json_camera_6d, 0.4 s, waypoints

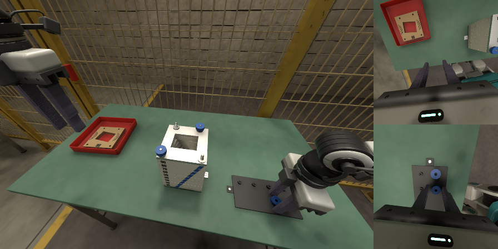R 289 246 402, 0 76 65, -27 63 -73, 42. L -300 1 317, 0 76 65, 99 11 -12, 46. Base. Head 1 41. Camera 470, 0 -76 -65
{"right": {"position": [0.289, 0.246, 0.402], "rotation": [0.963, 0.174, -0.204, -0.268, 0.629, -0.730], "gripper": 0.042}, "left": {"position": [-0.300, 0.001, 0.317], "rotation": [0.163, -0.644, 0.747, 0.987, 0.106, -0.124], "gripper": 0.046}, "base": [0.000, 0.000, 0.000], "head": [0.019, 0.713]}

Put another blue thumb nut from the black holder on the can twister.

{"right": {"position": [0.289, 0.246, 0.402], "rotation": [0.963, 0.174, -0.204, -0.268, 0.629, -0.730], "gripper": 0.015}, "left": {"position": [-0.300, 0.001, 0.317], "rotation": [0.161, -0.644, 0.748, 0.987, 0.107, -0.120], "gripper": 0.046}, "base": [0.000, 0.000, 0.000], "head": [0.019, 0.713]}
